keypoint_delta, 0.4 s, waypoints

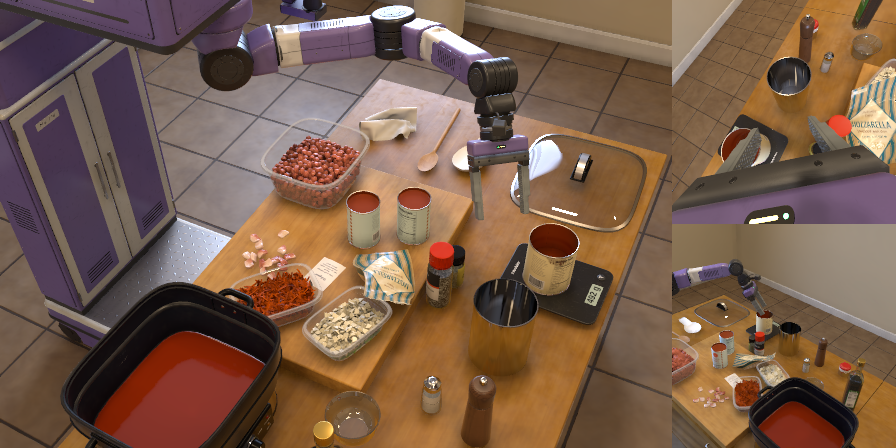R 286 1082 1154, 8 84 -53, -99 -1 -16, 81. Camera 1329, -3 69 72, 100 4 0

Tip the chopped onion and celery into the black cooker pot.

R427466425437510483469505545
